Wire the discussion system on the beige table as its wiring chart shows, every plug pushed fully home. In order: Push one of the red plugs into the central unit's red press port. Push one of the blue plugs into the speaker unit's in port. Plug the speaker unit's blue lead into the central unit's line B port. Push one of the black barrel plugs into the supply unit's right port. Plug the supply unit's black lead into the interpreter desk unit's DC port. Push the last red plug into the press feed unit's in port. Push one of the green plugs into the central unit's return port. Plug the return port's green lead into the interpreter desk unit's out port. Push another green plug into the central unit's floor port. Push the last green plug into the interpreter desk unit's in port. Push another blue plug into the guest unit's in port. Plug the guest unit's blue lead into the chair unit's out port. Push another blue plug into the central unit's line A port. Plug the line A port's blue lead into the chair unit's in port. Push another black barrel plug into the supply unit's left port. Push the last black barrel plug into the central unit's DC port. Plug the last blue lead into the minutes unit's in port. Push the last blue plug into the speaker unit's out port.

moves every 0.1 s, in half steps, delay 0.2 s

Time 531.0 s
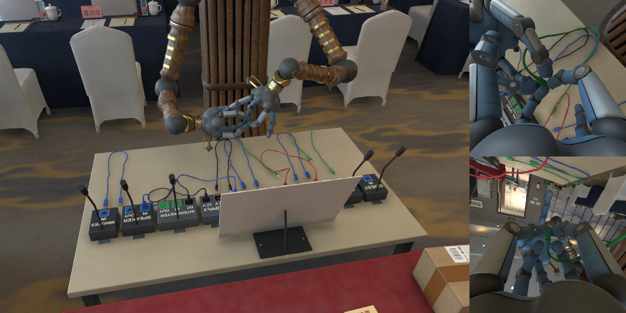C536 R508688572593514533478450584030t500475680i525500679m500525679r477500680e416689649 L513693573444582489480500598003t500512662i616500677m499489662r384500677e628665647

Rt500505500i494500500m500494500r504500500
Rt500503499i496500498m500495498r506500497
Rt500509495i487500492m500486492r516500491
Rt500515490i479500485m500478485r524501484
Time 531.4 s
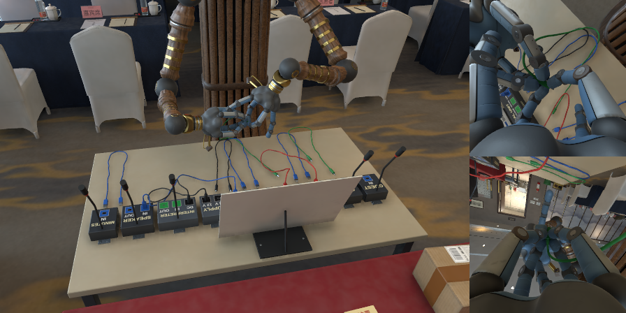C536 R508688572593514533478450584010t500486679i515500679m500516680r485499680e416689649 L513693573444582489480500598003t500512662i616500677m499489662r384500677e628665647

Rt500512492i482500488m499481488r520501487
Rm499482489
Rt500513492i481500488m499480487r521501486
Rt500514491i480500487m499478486r523501485
Rt500515491i479500486m499478485 Lt500483486
R501498506r524501484
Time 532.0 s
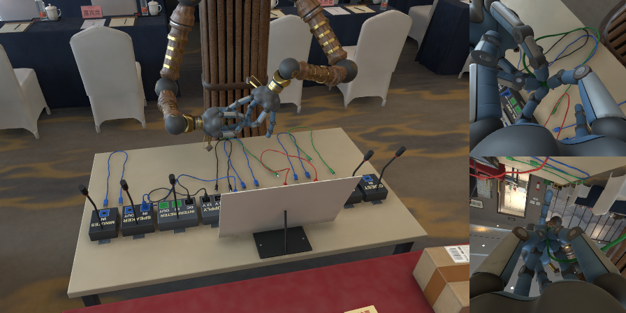C536 R508688572593514533478450584006t500488678i513500677m501514678r487499678e416689649 L513693573444582489481500598003t500512662i616500677m499489662r384500677e628665647

hold
R501498506i479501486 Lt500482485m501525477
Lt500486489m501520483
Lt500495497m500508495
Lt500501500m499500500
